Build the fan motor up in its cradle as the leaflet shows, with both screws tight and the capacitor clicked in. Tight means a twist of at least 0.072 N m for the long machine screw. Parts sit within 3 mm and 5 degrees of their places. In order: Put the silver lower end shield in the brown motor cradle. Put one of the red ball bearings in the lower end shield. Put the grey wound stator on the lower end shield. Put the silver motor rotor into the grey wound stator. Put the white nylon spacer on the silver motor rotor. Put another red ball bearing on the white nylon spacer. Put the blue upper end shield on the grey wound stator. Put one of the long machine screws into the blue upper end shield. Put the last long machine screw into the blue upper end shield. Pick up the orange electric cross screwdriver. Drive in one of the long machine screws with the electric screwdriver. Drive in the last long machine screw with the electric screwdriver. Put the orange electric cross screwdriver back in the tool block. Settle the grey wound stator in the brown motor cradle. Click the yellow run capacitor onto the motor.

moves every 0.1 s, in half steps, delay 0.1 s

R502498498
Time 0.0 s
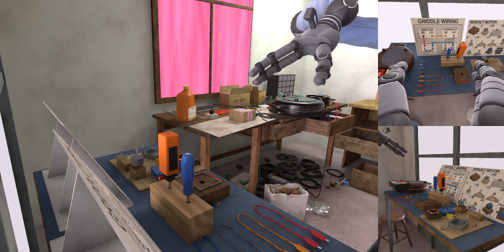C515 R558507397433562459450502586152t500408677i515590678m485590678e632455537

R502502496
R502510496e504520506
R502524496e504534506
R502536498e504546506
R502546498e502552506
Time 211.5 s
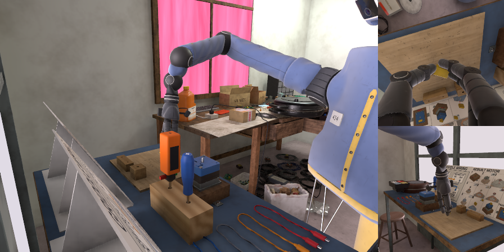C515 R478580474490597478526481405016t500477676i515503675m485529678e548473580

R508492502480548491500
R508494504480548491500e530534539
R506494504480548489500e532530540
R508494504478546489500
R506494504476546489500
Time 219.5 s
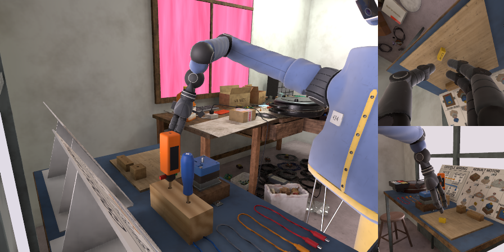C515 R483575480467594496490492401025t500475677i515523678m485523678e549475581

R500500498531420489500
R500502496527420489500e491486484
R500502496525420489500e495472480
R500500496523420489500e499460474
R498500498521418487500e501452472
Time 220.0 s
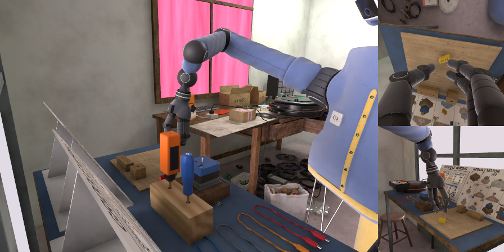C515 R483576480478597501568517428026t500475677i515523678m485523678e544469574

R498500498519418487500
R500500498517418487500e493484482
R500502500515418487500
R500500498513416487500e493490484
R500500496511416486500
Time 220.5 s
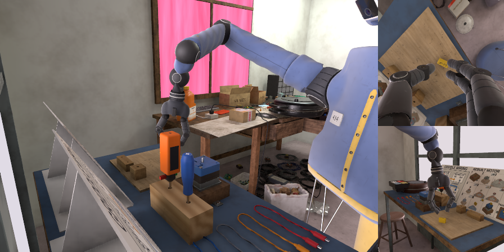C515 R483577480489599503599511500026t500475677i515523678m485523678e543460567

R498500496509416486500e491490482
R498502498507418486500
R500502498507420486500
R500502498505424486500e489490479
R500502498503434488500
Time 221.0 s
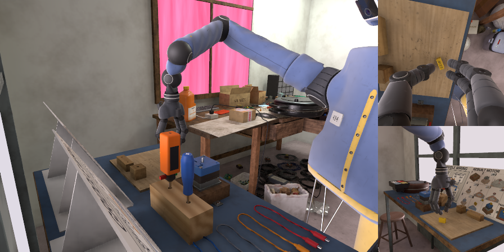C515 R482578479499600505571497571026t500475677i515523678m485523678e540457561

R502504498500450492500
R502512498500470496500
R502516500500486498500e488524503
Re490524506
R502500498
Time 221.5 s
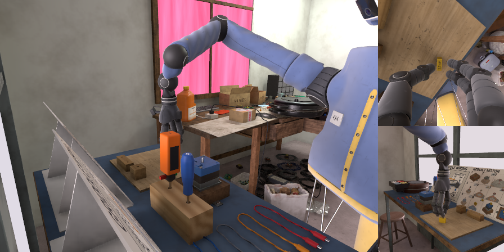C515 R482582479503600505543494590026t500475677i515523678m485523678e538457558

hold
hold
hold
R502510496500498500500
R502520492
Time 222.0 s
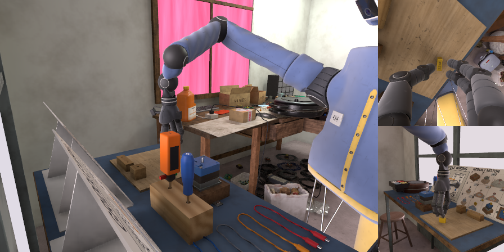C515 R482582479503600505543494590026t500475677i515523678m485523678e538458558

R502524492502498500500
R502522496
R504516498
R504512498
R502506498
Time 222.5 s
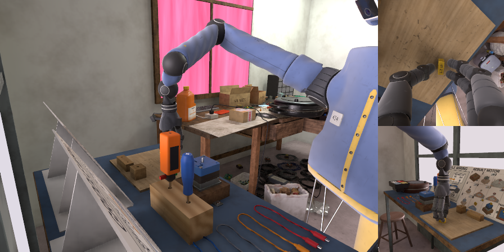C515 R482588478503600506542493591026t500475677i515523678m485523678e535461557

hold
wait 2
Rt500505500i500495500m500495500
hold
Rt500505500m500495500
Rt500505500i500495500m500495500
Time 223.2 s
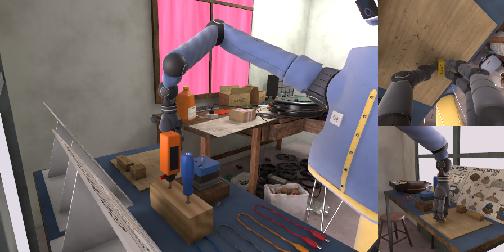C515 R482589478503600506542493591018t500479677i515520678m485519678e535462557

Rt500505500i500495500m500495500
Rt500505500i500495500m500495500
Rt500503499i500498499m500497499
Rt500511495i500492496m500491496
Rt500519491i500486494m500486494
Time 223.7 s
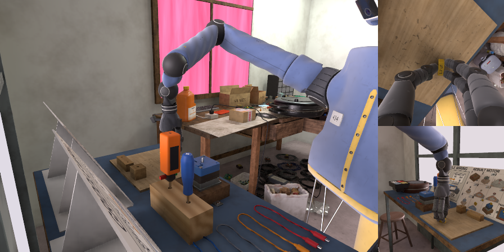C515 R482589478503600506542493591011t500483677i515516678m485516678e535462557

Rt500521489i500484493m500484493
Rt500521490i500484494m500483493
hold
hold
R502478498
R502456498
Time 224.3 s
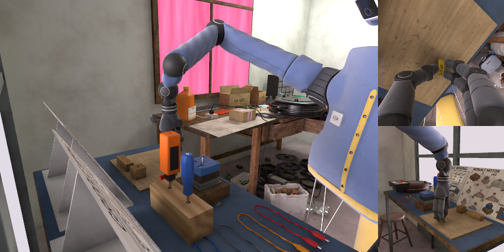C515 R482589478503600506542493591008t500485676i515516678m485515678e535462557

R502432498
R502416498500500500500e526460501
R502404498e530452497
R506400492500502500500e528454493
R513412469500506500500e523444473
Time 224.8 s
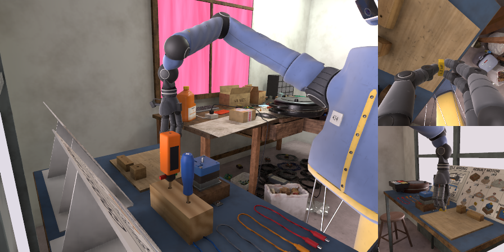C515 R482571478502600506542494591008t500485676i515516678m485515678e541453558

R521430445500512498500e514436449
R528454421502518498500e497454442
R534476407500520500500e481480445
R536490406500522500500e472494449
R536492408500522500500e470498449
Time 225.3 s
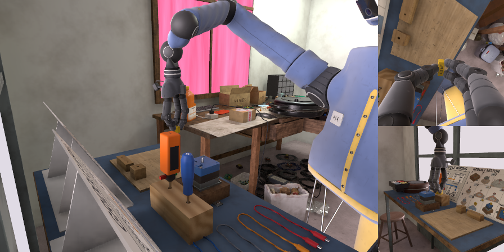C515 R487555465503600506551494586008t500485676i515516678m485515678e543439546

R536494406498522500500e470500447
R537494404498522500500e471500445
R537498404498520498500e471504443
R536502406498520498500e471506441
R534504407498522500500
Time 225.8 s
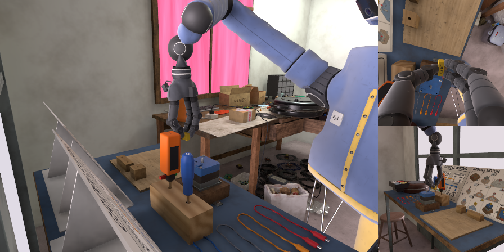C515 R497554437504600505569493572008t500485676i515516678m485515678e535438529

R534504411498522500500
R530508423498518500500
R523510441498512500500
R514516467
R505518488500502500500e488512491
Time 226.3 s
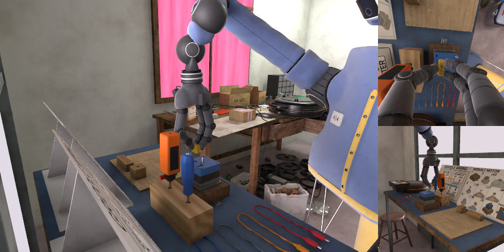C515 R504556415505600504581494559008t500485676i515516678m485515678e528440513

R502512498e494506498
Re498504502
R502498498498500500500
hold
hold
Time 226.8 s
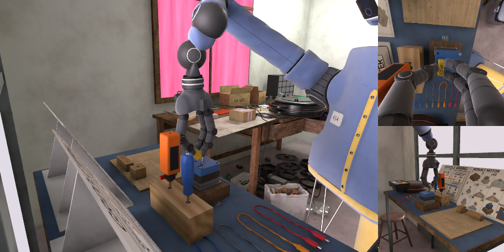C515 R505559414505600504581494558008t500485676i515516678m485515678e527441512

hold
R504506496
R504514494
R504516494
R502514494502500502500
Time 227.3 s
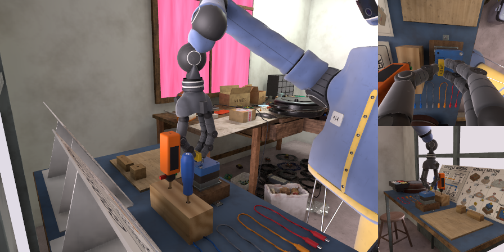C515 R505562413505600503581494558008t500485676i515516678m485515678e526442512

R502512496
R502510498
R502512498500500498500
R502518498502500496500
R500522496t500519492i500482493
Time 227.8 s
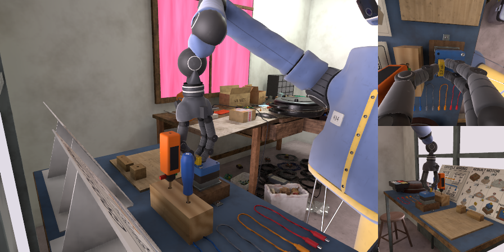C515 R505564413505600504581493558008t500486675i515516678m485515678e525444511

R502528496502500498500
R502534496504500496500
R500538496
hold
hold
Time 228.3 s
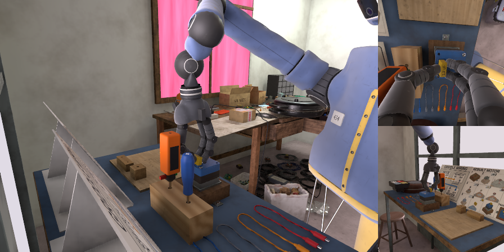C515 R505566413508600506581490558007t500490672i515519678m485519678e523445508

R504532500
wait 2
R504524500500500500500
R506518500498500502500
R506510500498500504500e501502512
R506504500498500504500
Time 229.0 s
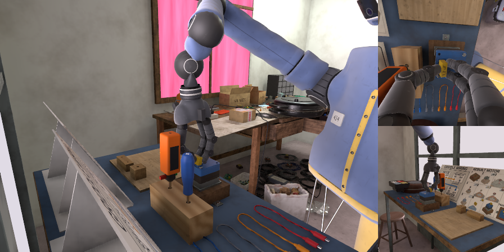C515 R505565413508600506581491557007t500490672i515520678m485519678e523445509

R506500500498500504500
R506496500
Rt500517492i500482493m500481493
R504498498
hold
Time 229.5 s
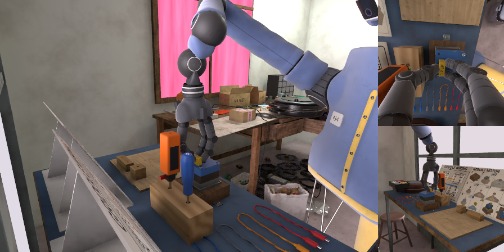C515 R505565413505600504582494558008t500487675i515517678m485517678e525444511

hold
hold
R504488498
R504478498
R504474500t500520490i500484494m500483493
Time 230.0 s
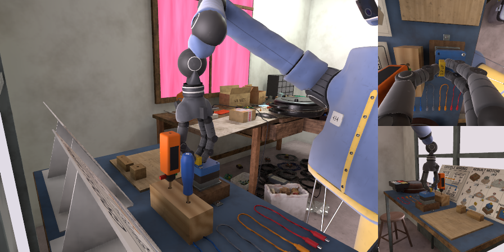C515 R505564413505600504582494558008t500487675i515517678m485517679e525443511

R502478498
R500488498
hold
R502498498
hold
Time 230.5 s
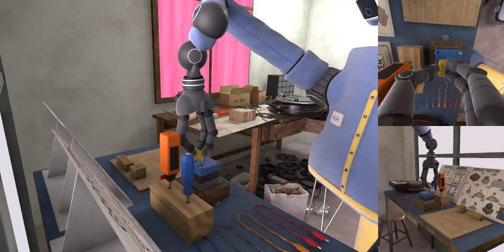C515 R505560413505600504581494558008t500487675i515517679m485517679e527441511

hold
hold
R500508496502498498500
R498516496504498496500
R498518496504498496500
R500514496502498496500
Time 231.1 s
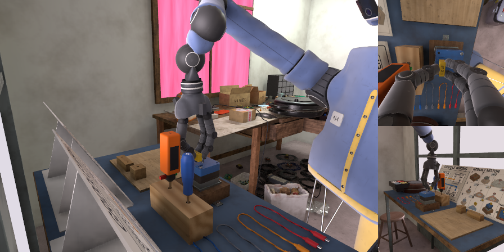C515 R505562413507600506581491558008t500487675i515517679m485517679e525442509

R502512498
R502510500
hold
hold
hold
R502506498
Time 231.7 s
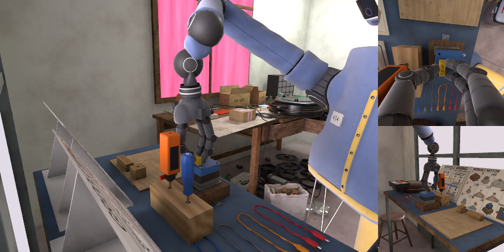C515 R505565413508599506580490559008t500487675i515517679m485517679e524444508

R502510498502500498500
R500514498502500496500
R500518496502500496500e491508488
R502522498502500498500t500517492i500481492m500481492
R502522498502500498500
R502522498502500498500
